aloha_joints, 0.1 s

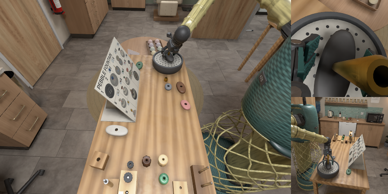R joints 116 57 42 129 57 81 130, 623 -371 907, 32 -44 -84, -80 -60 1, 73. Torso joints 680. Base. Camera 504 504 1458, 20 -60 -78, -95 -33 1
[2.024, 0.991, 0.728, 2.253, 0.987, 1.413, 2.273, 0.65, 0.680, 0.000, 0.000, 0.000]

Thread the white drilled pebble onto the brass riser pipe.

[2.035, 0.992, 0.732, 2.261, 0.999, 1.421, 2.270, 0.65, 0.680, 0.000, 0.000, 0.000]
